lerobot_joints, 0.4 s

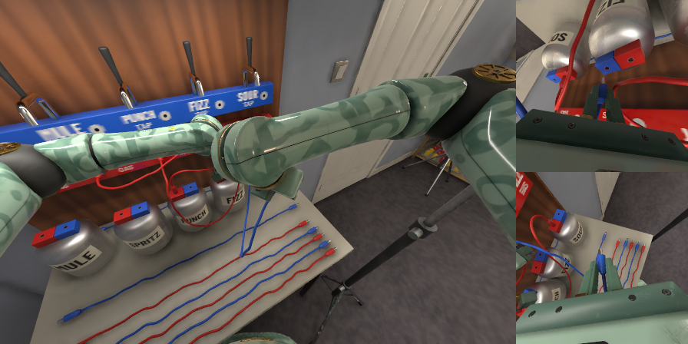R joints 108 12 -94 119 129 -138 8, 404 -55 313, 48 -29 -83, -52 -85 0, 15. L joints 89 29 -91 95 74 -78 86, 606 92 234, 59 -12 -80, 19 98 -1, 14. Torso joints 373. Base. Camera 136 -1 614, 72 -1 -69, -2 -100 0
{"right_j1.pos": 107.7, "right_j2.pos": 11.8, "right_j3.pos": -94.2, "right_j4.pos": 119.5, "right_j5.pos": 129.2, "right_j6.pos": -138.2, "right_j7.pos": 8.3, "right_grip.pos": 13, "left_j1.pos": 89.3, "left_j2.pos": 29.0, "left_j3.pos": -91.4, "left_j4.pos": 94.9, "left_j5.pos": 73.7, "left_j6.pos": -78.2, "left_j7.pos": 85.6, "left_grip.pos": 13, "t1.pos": 372.8, "forward.pos": 0.0, "left.pos": 0.0, "turn_left.pos": 0.0}

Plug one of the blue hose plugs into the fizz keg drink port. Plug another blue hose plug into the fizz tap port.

{"right_j1.pos": 107.7, "right_j2.pos": 11.8, "right_j3.pos": -94.2, "right_j4.pos": 119.5, "right_j5.pos": 129.2, "right_j6.pos": -138.2, "right_j7.pos": 8.3, "right_grip.pos": 0, "left_j1.pos": 89.3, "left_j2.pos": 28.8, "left_j3.pos": -91.4, "left_j4.pos": 94.9, "left_j5.pos": 73.6, "left_j6.pos": -78.3, "left_j7.pos": 85.8, "left_grip.pos": 0, "t1.pos": 372.8, "forward.pos": 0.0, "left.pos": 0.0, "turn_left.pos": 0.0}
